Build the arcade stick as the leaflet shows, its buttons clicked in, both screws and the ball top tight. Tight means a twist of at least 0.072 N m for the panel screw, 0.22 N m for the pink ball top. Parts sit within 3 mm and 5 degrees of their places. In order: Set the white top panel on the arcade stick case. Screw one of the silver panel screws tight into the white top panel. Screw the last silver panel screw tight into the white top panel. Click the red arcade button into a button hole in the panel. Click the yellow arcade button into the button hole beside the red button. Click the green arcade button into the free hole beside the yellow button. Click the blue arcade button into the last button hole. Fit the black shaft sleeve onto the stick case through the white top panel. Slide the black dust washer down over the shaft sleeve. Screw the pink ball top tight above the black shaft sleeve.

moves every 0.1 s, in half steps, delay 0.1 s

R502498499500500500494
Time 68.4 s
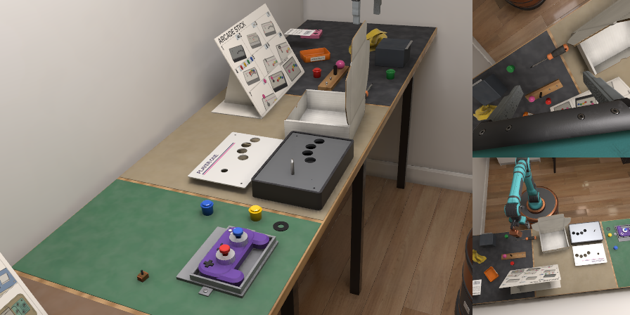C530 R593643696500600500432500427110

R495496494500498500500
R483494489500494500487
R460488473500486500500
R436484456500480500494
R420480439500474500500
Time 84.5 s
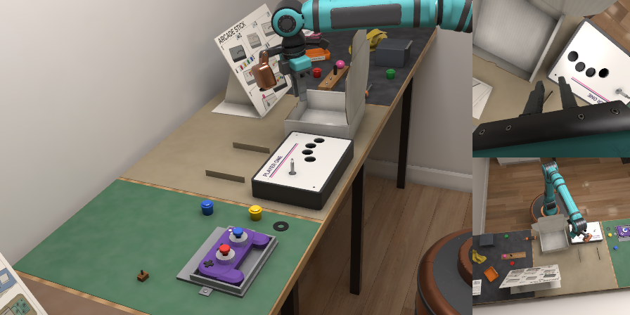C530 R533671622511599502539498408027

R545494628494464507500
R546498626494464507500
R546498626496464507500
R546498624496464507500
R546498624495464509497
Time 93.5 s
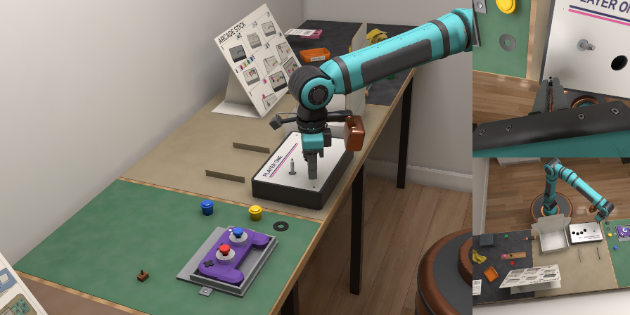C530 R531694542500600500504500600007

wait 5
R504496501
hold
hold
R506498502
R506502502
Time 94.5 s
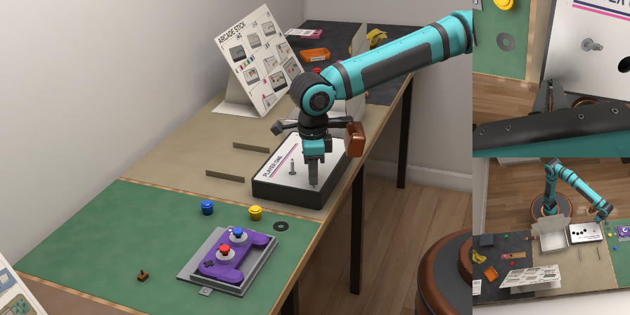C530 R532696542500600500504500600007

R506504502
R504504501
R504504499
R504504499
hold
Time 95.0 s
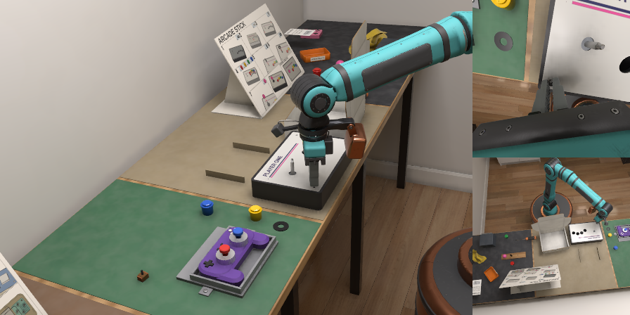C530 R532697542500600500504500600007

R502500501500498500500
hold
hold
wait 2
R502500501
R502502501
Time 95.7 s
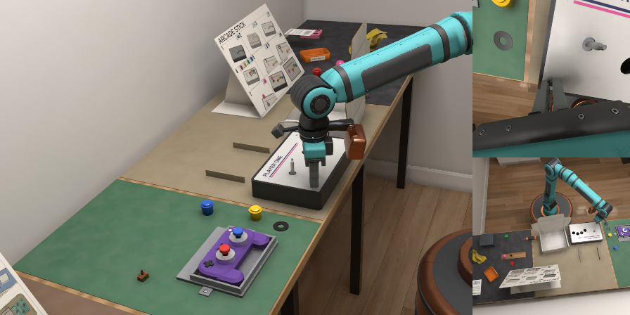C530 R532697542500600500503500600007

R502504501500508500500
R502502499500546500500
R502500499500588500500
R504498499500620500500
R504498499500628500500
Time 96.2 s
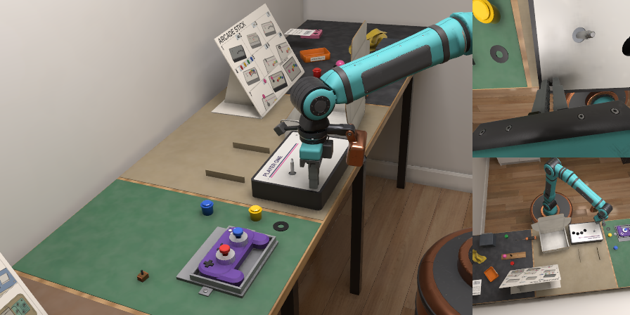C530 R532698542500600500546500589008

R504498499499630502500
R504498499499628502500
R504498499500630500500
R504498499500630500500
R502498499500630500500
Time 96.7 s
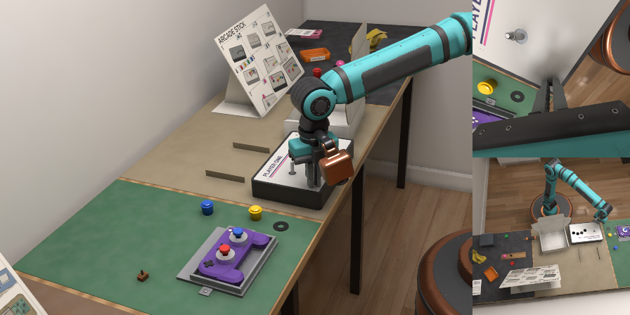C530 R532698542500600500600500507008

R502498499500628500500
R502498499500628500500
R502498499499630502500
R502498499499630502500
R502498499499630502500
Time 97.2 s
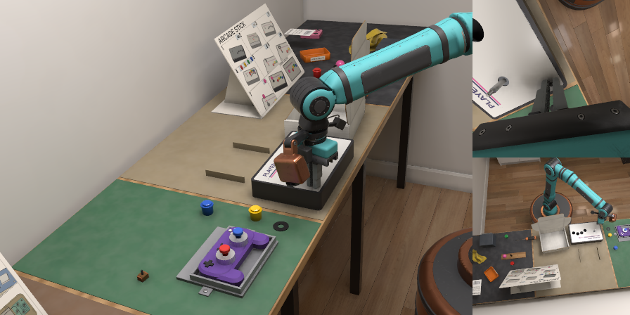C530 R532698542500600500558500419008

R502498499500628500500
R502498499500628500500
R502498499500630500500
R502498499499630502500
R502498499499630502500
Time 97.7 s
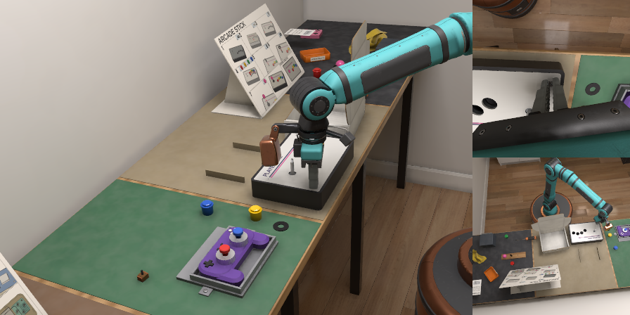C530 R532698542500600500461500408008

R502498499499628502500
R502498499500630500500
R502498499500630500500
R502498499500630500500
R502498499500628500500
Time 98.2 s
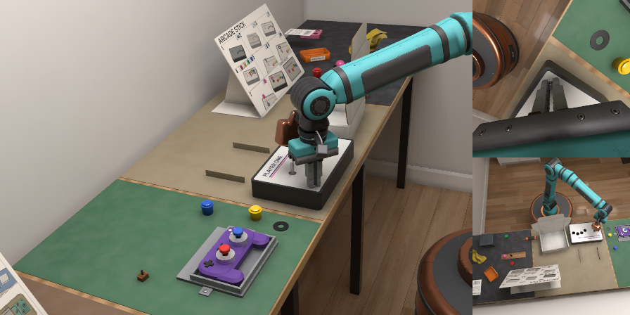C530 R532698542500600500401500485008

R502498501500628500500
R502498501500630500500
R502498501500630500500
R502498501500622500500
R502498501498584499500
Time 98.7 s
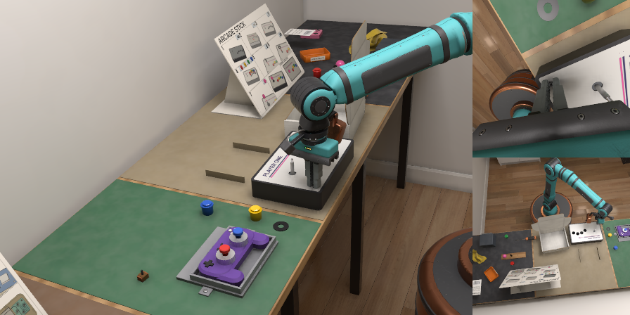C530 R532698542500600501435500576008

hold
hold
hold
R502498501499500502510
R502498501501500502506
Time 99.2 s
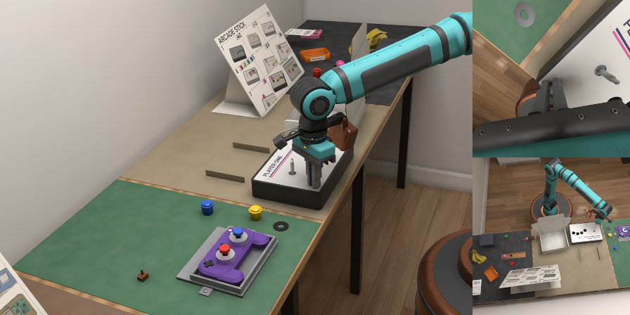C530 R532698542500600500449501586009

hold
hold
R502496499500492500500
R502496499500454500500
R502496501500410500500
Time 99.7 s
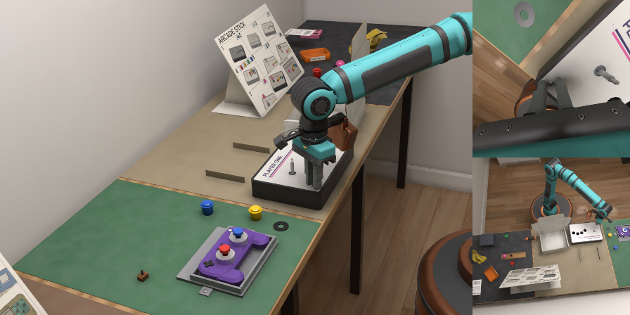C530 R532698542500600500443500582014

R502496501500380500500
R502498501500370500500
R502498499500370500500
R504498499500370500500
R504496499500370500500
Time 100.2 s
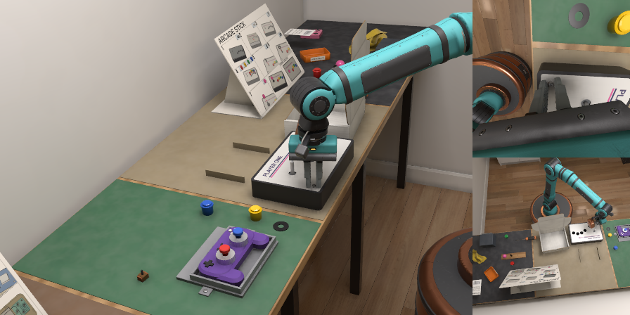C530 R532698542500600500400500498014

R504496501500370500500
R502498501499370502500
R502498501499370502500
R502498501499368502500
R502496501500368500500
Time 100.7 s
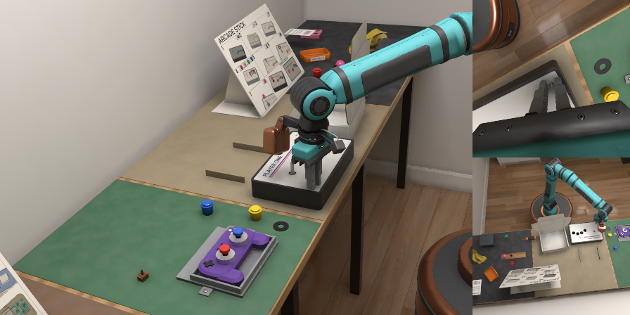C530 R532698542500600500451500413014

R502496501500370500500
R504496499500370500500
R504498499500370500500
R504498499500370500500
R502498501500370500500
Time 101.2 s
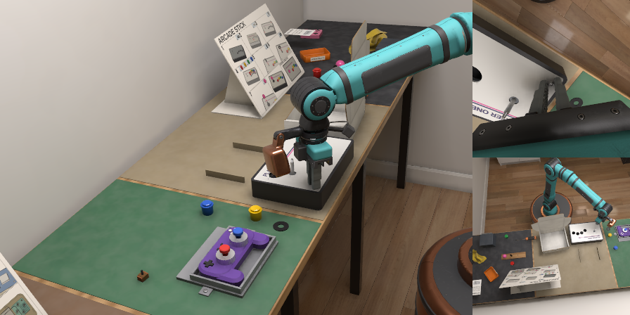C530 R532698542500600501549500413014

R502498501498370499500
R502496501498370499500
R502496501500370500500
R502496501500370500500
R502498499500368500500
